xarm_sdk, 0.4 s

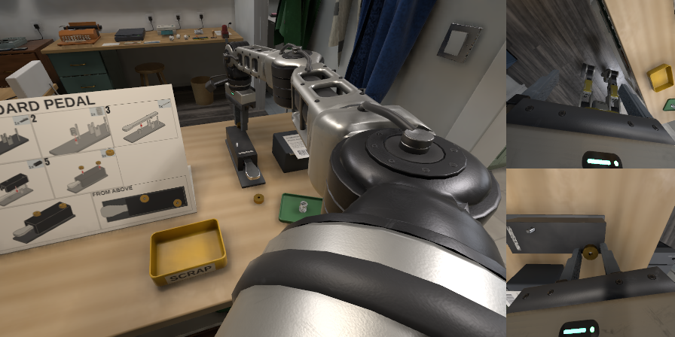R 444 -645 77, 0 0 -100, 85 -52 0, 35. L 367 168 315, 0 0 -100, 0 -100 0, 110. Base. Head -61 40. Camera 81 -74 452, 37 -67 -64, -87 -49 0
right.set_servo_cartesian([443.8, -645.3, 76.6, 179.8, -0.1, 58.6])
right.set_gripper_position(273)
left.set_servo_cartesian([367.1, 167.9, 315.0, -180.0, 0.0, 0.1])
left.set_gripper_position(850)
base.move(0.0, 0.0, 0.0)
head.move(-60.9, 39.9)

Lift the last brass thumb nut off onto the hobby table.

right.set_servo_cartesian([443.8, -645.2, 76.6, 179.8, -0.1, 58.7])
right.set_gripper_position(126)
